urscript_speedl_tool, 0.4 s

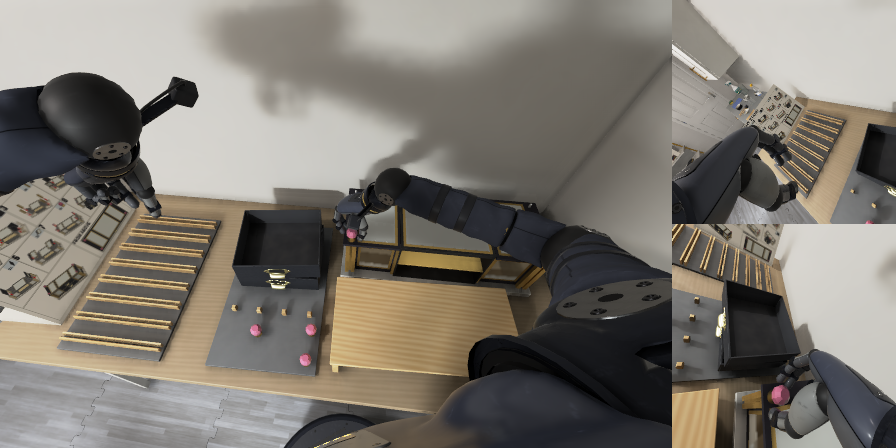R 40 624 462, 9 99 -7, -75 11 65, 36, tips 15 21 124, 24 72 125, 6 72 125, -10 41 62, -22 40 55. L -297 351 315, 0 100 0, 82 0 -57, 29, tips 15 -25 124, 24 -68 125, 7 -69 125, -10 -40 66, -21 -39 60. Base. Head -25 52. Camera 826, 0 79 62, 100 0 0

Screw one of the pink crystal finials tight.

speedl(in_tool([-0.004, -0.001, 0.000, 0.00, -0.17, -1.70]), a=5) # right
rq_move(159) # right
set_thumb([0.000, 0.000, 0.000]) # right
set_index([0.000, 0.000, 0.000]) # right
set_middle([0.000, 0.000, 0.000]) # right
set_ring([0.000, 0.000, 0.005]) # right
set_little([0.002, -0.003, 0.007]) # right
speedl(in_tool([0.000, 0.000, 0.000, 0.00, 0.00, 0.00]), a=5) # left
rq_move(178) # left
set_thumb([0.000, 0.000, 0.000]) # left
set_index([0.000, 0.000, 0.000]) # left
set_middle([0.000, 0.000, 0.000]) # left
set_ring([0.000, 0.000, 0.000]) # left
set_little([0.000, 0.000, 0.000]) # left
set_base([0.000, 0.000, 0.000])
set_head([0.00, 0.00])
